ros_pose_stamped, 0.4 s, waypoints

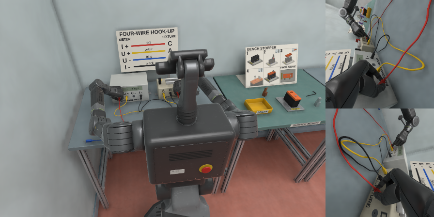R 647 -96 59, 48 0 -88, -1 100 0, 1, tips 16 35 124, 17 57 126, 7 45 63, -10 43 56, -22 42 51. L 643 311 58, 52 1 -85, -3 100 0, 1, tips 16 -35 124, 16 -56 126, 7 -45 63, -10 -43 56, -22 -42 51. Base. Camera -481 127 892, 76 -8 -65, -12 -99 -2
right_pose: {position: {x: 0.6470, y: -0.0958, z: 0.0588}, orientation: {x: -0.003, y: 0.969, z: 0.002, w: 0.248}}
right_gripper: {position: 0.0005}
right_thumb: {thumb_x: 0.0157, thumb_y: 0.0353, thumb_z: 0.1244}
right_index: {index_x: 0.0167, index_y: 0.0565, index_z: 0.1265}
right_middle: {middle_x: 0.0067, middle_y: 0.0451, middle_z: 0.0628}
right_ring: {ring_x: -0.0098, ring_y: 0.0428, ring_z: 0.0563}
right_little: {little_x: -0.0221, little_y: 0.0419, little_z: 0.0511}
left_pose: {position: {x: 0.6430, y: 0.3114, z: 0.0580}, orientation: {x: -0.015, y: 0.962, z: 0.003, w: 0.271}}
left_gripper: {position: 0.0007}
left_thumb: {thumb_x: 0.0159, thumb_y: -0.0345, thumb_z: 0.1241}
left_index: {index_x: 0.0160, index_y: -0.0558, index_z: 0.1256}
left_middle: {middle_x: 0.0067, middle_y: -0.0447, middle_z: 0.0632}
left_ring: {ring_x: -0.0101, ring_y: -0.0431, ring_z: 0.0557}
left_little: {little_x: -0.0221, little_y: -0.0418, little_z: 0.0511}
base: {forward: 0.0000, left: 0.0000, turn_left: 0.000}

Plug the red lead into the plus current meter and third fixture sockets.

right_pose: {position: {x: 0.6454, y: -0.0971, z: 0.0583}, orientation: {x: -0.002, y: 0.969, z: 0.000, w: 0.249}}
right_gripper: {position: 0.0000}
right_thumb: {thumb_x: 0.0182, thumb_y: 0.0579, thumb_z: 0.1154}
right_index: {index_x: 0.0201, index_y: 0.0317, index_z: 0.1155}
right_middle: {middle_x: 0.0067, middle_y: 0.0451, middle_z: 0.0627}
right_ring: {ring_x: -0.0108, ring_y: 0.0438, ring_z: 0.0553}
right_little: {little_x: -0.0217, little_y: 0.0419, little_z: 0.0516}
left_pose: {position: {x: 0.6418, y: 0.3121, z: 0.0572}, orientation: {x: -0.016, y: 0.962, z: 0.003, w: 0.272}}
left_gripper: {position: 0.0000}
left_thumb: {thumb_x: 0.0170, thumb_y: -0.0520, thumb_z: 0.1175}
left_index: {index_x: 0.0195, index_y: -0.0375, index_z: 0.1176}
left_middle: {middle_x: 0.0067, middle_y: -0.0457, middle_z: 0.0622}
left_ring: {ring_x: -0.0102, ring_y: -0.0433, ring_z: 0.0553}
left_little: {little_x: -0.0221, little_y: -0.0418, little_z: 0.0501}
base: {forward: -0.0002, left: 0.0000, turn_left: 0.000}
